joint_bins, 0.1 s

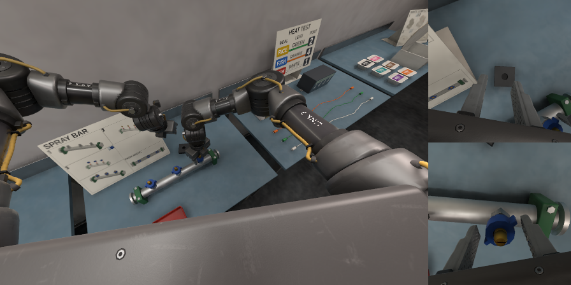R joints 80 -4 -109 85 -71 -8 138, 450 15 101, 0 0 -100, 66 -75 0, 59. L joints 95 23 -115 110 -58 -27 -21, 558 138 197, 42 -10 -90, -24 -97 0, 34. Torso joints 933. Base. Head -8 57. Camera 120 -10 735, 54 -8 -84, -14 -99 0

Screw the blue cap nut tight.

132 127 122 129 134 132 87 136 128 128 128 128 128 128 128 79 128 128 128 128 128 128
